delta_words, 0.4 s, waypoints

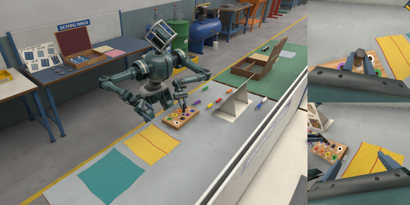R -45 854 1173, 73 68 -10, -14 1 -99, 110. L 208 933 1368, 22 63 -74, -95 -3 -31, 27. Base. Camera 1889, -2 54 84, 100 3 0

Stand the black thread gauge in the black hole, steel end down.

R right 0 tipaway 0 L left 12 down 4 near 11 cw 2 tipright 2 close 27
